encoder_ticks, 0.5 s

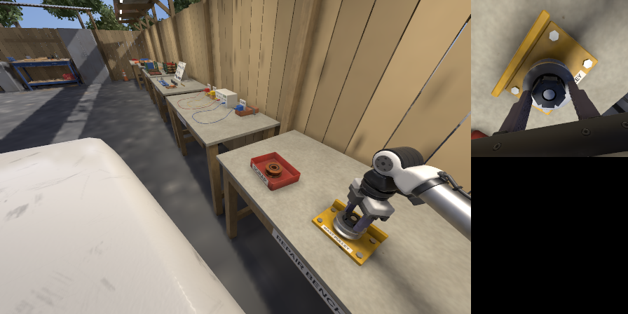R joints 57 96 -78 110 99 -99 -70, 697 -9 90, 0 -1 -100, -82 -57 0, 56. Torso joints 588. Base. Camera 233 61 535, 58 56 -59, 69 -72 0
2692,3140,1155,3304,3180,924,1253,56,588,0,0,2048

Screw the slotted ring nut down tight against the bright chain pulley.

2689,3127,1157,3303,3171,915,554,56,592,0,0,2048
